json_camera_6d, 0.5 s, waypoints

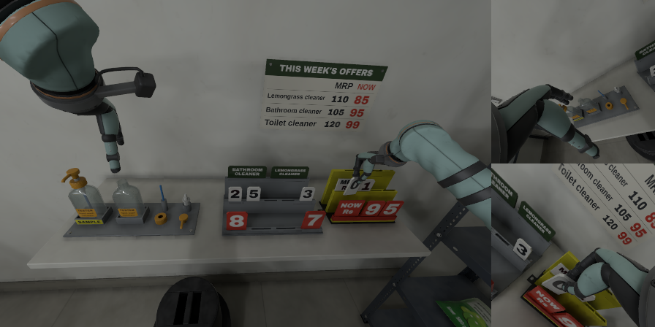R 337 46 582, -10 84 54, -6 -55 84, 1, tips 12 29 105, 18 41 105, 4 45 104. L -223 -19 331, -6 85 52, 46 49 -74, 81, tips 13 10 103, 18 -89 104, 3 -90 105. Base. Camera 508, 6 -85 -53
{"right": {"position": [0.337, 0.046, 0.582], "rotation": [-0.993, -0.053, -0.109, -0.063, -0.546, 0.836], "gripper": 0.001, "thumb": [0.012, 0.029, 0.105], "index": [0.018, 0.041, 0.105], "middle": [0.004, 0.045, 0.104]}, "left": {"position": [-0.223, -0.019, 0.331], "rotation": [0.885, -0.200, 0.421, 0.463, 0.487, -0.741], "gripper": 0.081, "thumb": [0.013, 0.010, 0.103], "index": [0.018, -0.089, 0.104], "middle": [0.003, -0.090, 0.105]}, "base": [0.000, 0.000, 0.000]}

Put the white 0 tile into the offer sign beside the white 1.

{"right": {"position": [0.449, 0.043, 0.603], "rotation": [-0.992, -0.064, -0.109, -0.056, -0.552, 0.832], "gripper": 0.000, "thumb": [0.014, 0.042, 0.101], "index": [0.017, 0.036, 0.103], "middle": [0.004, 0.042, 0.103]}, "left": {"position": [-0.222, -0.020, 0.331], "rotation": [0.885, -0.199, 0.422, 0.463, 0.486, -0.741], "gripper": 0.081, "thumb": [0.013, 0.010, 0.103], "index": [0.018, -0.089, 0.104], "middle": [0.003, -0.090, 0.105]}, "base": [0.000, 0.000, 0.000]}
